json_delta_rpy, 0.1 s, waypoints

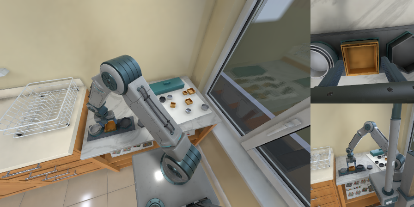R 432 352 68, 1 0 -100, 0 -100 0, 77. Base. Head -15 51. Camera -2 131 735, 61 -17 -77, -26 -96 0

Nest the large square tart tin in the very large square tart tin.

{"arm": {"position": {"x": 19.0, "y": -80.3, "z": 19.1}, "rotation": {"roll": 0.0, "pitch": 0.1, "yaw": 0.0}}, "base": {"forward": 0.4, "left": 0.0, "turn_left": 0.0}, "head": {"pan": 0.9, "tilt": -0.4}}
